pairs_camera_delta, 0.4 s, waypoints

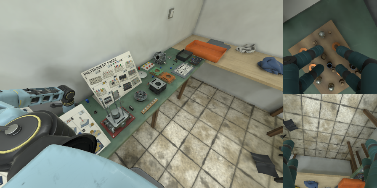R 482 171 283, 17 40 90, -85 -39 34, 112, tips 19 -66 131, 19 66 131, -19 66 131, -19 -66 131. L -473 146 714, -28 69 66, -28 -72 63, 19, tips 19 18 131, 19 -18 131, -19 -18 131, -19 18 131. Base. Head 31 49. Camera 1463, 0 -66 -75

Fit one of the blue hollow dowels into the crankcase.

R: position x=+0 y=+0 z=+1 rotation rx=+0.0 ry=-0.1 rz=+0.1 thumb thumb_x=+0 thumb_y=+0 thumb_z=+0 index index_x=+0 index_y=+0 index_z=+0 middle middle_x=+0 middle_y=+0 middle_z=+0 ring ring_x=+0 ring_y=+0 ring_z=+0 | L: position x=+0 y=+12 z=+15 rotation rx=+0.1 ry=+0.0 rz=+0.0 grip=+1 thumb thumb_x=+0 thumb_y=+0 thumb_z=+0 index index_x=+0 index_y=+0 index_z=+0 middle middle_x=+0 middle_y=+0 middle_z=+0 ring ring_x=+0 ring_y=+0 ring_z=-1 | base forward=+0 left=+0 turn_left=+0.0
